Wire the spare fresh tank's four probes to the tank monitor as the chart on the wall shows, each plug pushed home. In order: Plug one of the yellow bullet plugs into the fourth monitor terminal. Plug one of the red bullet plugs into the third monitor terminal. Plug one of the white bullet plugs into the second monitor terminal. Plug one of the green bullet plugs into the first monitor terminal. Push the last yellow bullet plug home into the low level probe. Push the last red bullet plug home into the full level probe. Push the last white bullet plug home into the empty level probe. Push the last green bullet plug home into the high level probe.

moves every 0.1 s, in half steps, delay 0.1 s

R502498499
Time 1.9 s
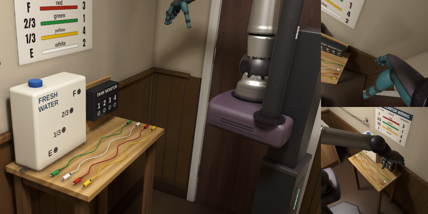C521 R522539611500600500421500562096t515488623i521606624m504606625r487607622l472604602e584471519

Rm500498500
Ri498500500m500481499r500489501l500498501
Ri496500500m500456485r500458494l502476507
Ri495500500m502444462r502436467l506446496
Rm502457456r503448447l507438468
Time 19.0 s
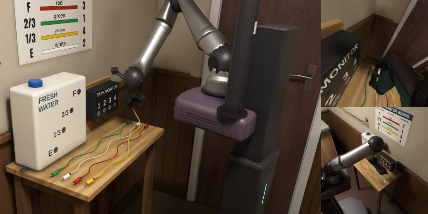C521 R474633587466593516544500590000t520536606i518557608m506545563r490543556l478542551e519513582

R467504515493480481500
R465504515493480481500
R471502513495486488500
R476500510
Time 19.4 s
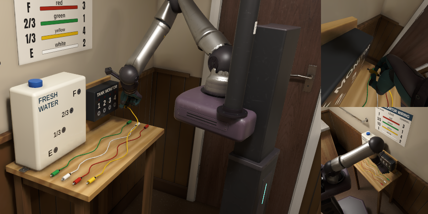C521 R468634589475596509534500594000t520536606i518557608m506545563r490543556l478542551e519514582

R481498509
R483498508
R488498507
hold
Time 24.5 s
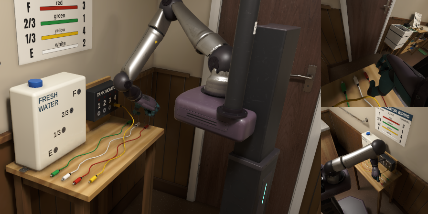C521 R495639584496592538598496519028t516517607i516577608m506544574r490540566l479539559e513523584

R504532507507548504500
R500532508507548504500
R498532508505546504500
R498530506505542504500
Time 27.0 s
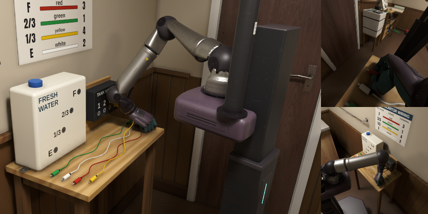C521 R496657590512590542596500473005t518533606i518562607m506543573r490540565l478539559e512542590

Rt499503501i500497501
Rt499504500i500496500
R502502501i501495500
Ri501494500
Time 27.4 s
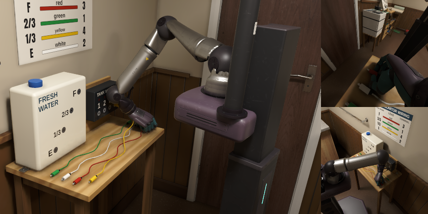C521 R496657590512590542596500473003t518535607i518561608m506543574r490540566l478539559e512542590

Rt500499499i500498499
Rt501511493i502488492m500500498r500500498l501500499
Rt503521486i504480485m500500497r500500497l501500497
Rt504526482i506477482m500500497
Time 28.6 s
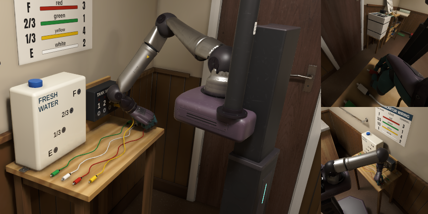C521 R497653589509589544599498485000t517536605i518558607m507544566r490540559l479540553e511538588

R496450478503458488500
R493452475503458488500m500501498r499501499
R489456474503458488500
R483460472505456489500
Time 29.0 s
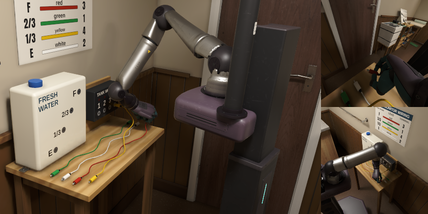C521 R495643585503588547599490513000t518536605i519558607m507544563r490541557l479541551e507529582

R479464473505456489500m500501500r500501499l500501499
R474468474503456488500
R469470477504458487500
R464472479503458488500
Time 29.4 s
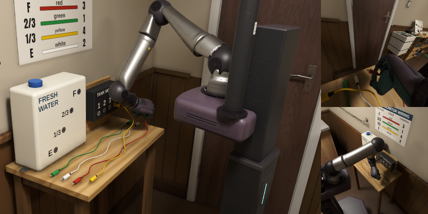C521 R492638581497587549592484535000t518536605i519558607m507545563r490542556l478542551e503526577

R460474480503458488500
R457478484503456488500
R454482487503456488500
R454486493505456489500
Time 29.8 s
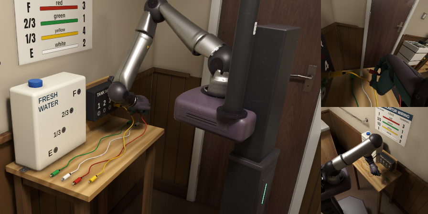C521 R484633578491587549579477556000t518536605i519558607m507545563r490542556l478542550e499523571

R453490497505458489500
R454494499503456488500
R458498503503458490500
R465502505503462490500e495500495
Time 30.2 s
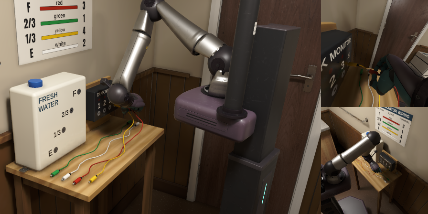C521 R475631577484586548557469576000t518536605i519558607m507545563r490542556l478542550e496521565

R473504507502468492500
hold
R495500503501490498500
hold
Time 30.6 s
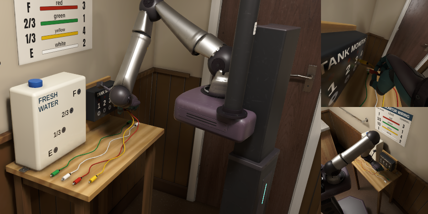C521 R470632578480587545542466584000t518536605i519558607m507545563r490542556l478542550e495521565

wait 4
R504500501
hold
hold
R504498501
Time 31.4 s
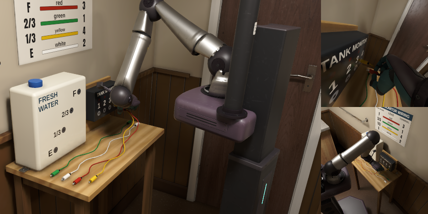C521 R470632578479587545542466584000t518536605i519558607m507545563r490542556l478542550e495521565

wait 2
R490500506499500498500
R476504510497500495500
R467506513496500493500
R467506513496500493500
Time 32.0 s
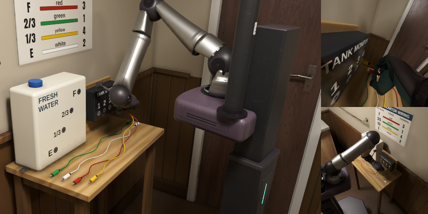C521 R468632578480587545541466584000t518536605i519558607m507545563r490542556l478542550e495522565

R471502513
R476500512
R480500511
R483500510
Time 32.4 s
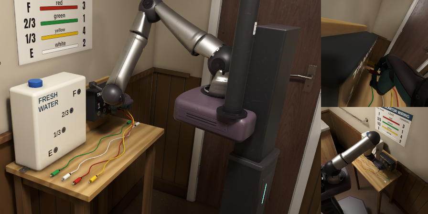C521 R462633581483589543540466585000t518536605i519558607m507545563r490542556l478542550e495523565

R488498507
Rt503513494i503487492r500501500
Rt503516492i503484490
Rt504518490i504482488
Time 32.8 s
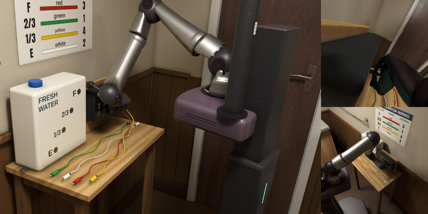C521 R461633581483589543540466585000t517536605i518558607m507545563r490543556l478542550e495523565

Rt504521487i505480486
Rt505524483i505477482
R491498504t505526482i506476481
R486498506i506475480
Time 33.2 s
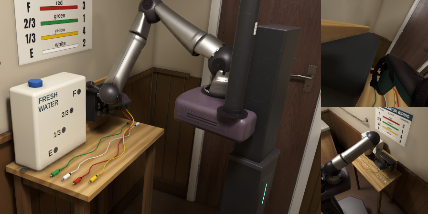C521 R461633582483589543540466585000t517537605i518558607m507545563r490543556l478542550e494523565

R479498507
R477498508
R477498506
Rt506525481
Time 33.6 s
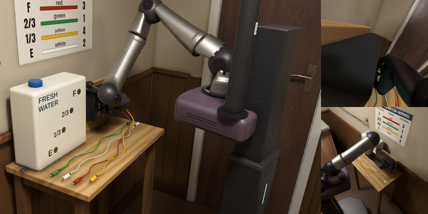C521 R459633582484589543541466585000t515538605i518558607m507545563r490543556l478542550e494524565

hold
hold
hold
R495498503t503514492i503485492
R500498500t500499500i500499500
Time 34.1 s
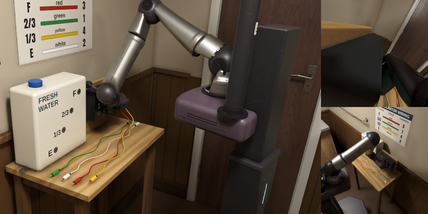C521 R459634582484589543541466585000t515538605i518558607m507545563r490543556l478542550e494524565

R500496500500498500500t500498500i500502500
R501494498t500496500i499504500
R502484494t501494501i500504499m500499503r500499502l500499501
R508474488t502494501i499504499m500499506r500500504l501498505
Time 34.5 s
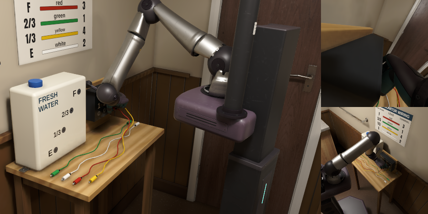C521 R458633582483589543540466585005t515533605i518562608m507545563r490543556l478542551e494523564

R527470479i500502500r500499503l500499504
R550474471m500500506r500498506l501498504
R571482464t501500501m500500506r500498505l500499504
R577488464r500500504l501499504
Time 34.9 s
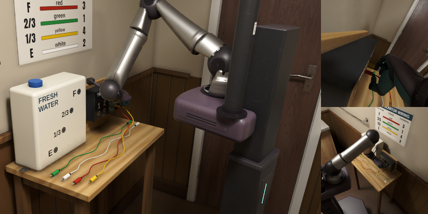C521 R464628578483589543540466585010t517529606i518564607m507544571r490541563l479539556e496518563

R557492475r500500502
Rr500500502
R509498496m500500501l500500501
Rl500500501
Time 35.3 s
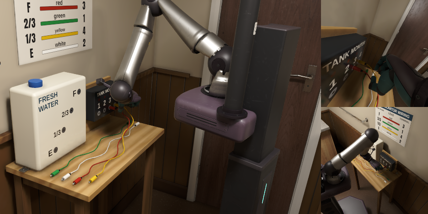C521 R471628574483589543540466585010t517530607i518564608m507544574r490541566l479539559e497517563

hold
R504498499500502500500t500494499i499506500
R509494498496510501500t498487500i498513500
R516488496491520502500e518492518
R524478494484532504500t499492500i499507500
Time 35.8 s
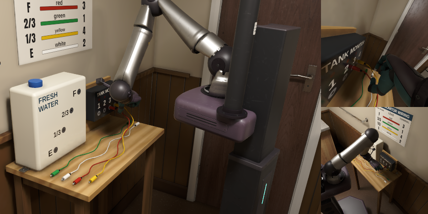C521 R472627574485589542544468584025t516519607i516575608m507544574r490541566l479539559e498516564

R533470495482538503500
R541460495480540503500
R545456494480540503500
R549454495479542502500
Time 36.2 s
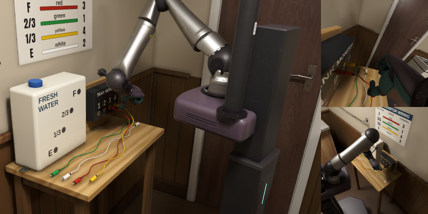C521 R477622573491593536561476576029t516517607i516577608m507544574r490541566l479539559e503512567

R551454498479542502500
R550456500479542502500
R549458504480542505500
R548464505480542505500
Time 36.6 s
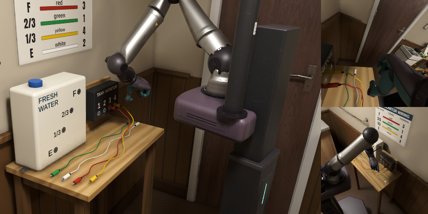C521 R487614572498597524580487559029t516517607i516577608m507544574r490541566l479539559e517503571

R545470509480542503500
R540478513480542503500
R533486516480540503500
R527496520480540503500
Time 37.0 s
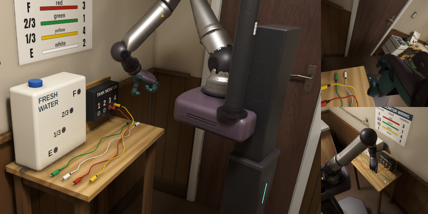C521 R494610573501599513592494538029t516517607i516577608m507544574r490541566l479539559e527499574

R523506523480540503500
R518518526479542502500e532526542
R511528528478542504500e526536547
R504538530480542505500e519546551
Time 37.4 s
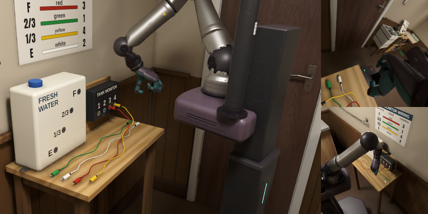C521 R497612577501600501599499515029t516517607i516577608m507544574r490541566l479539559e533502580

R497546532480542503500
R492554535480542503500
R488560536480542503500
R483566537480540505500
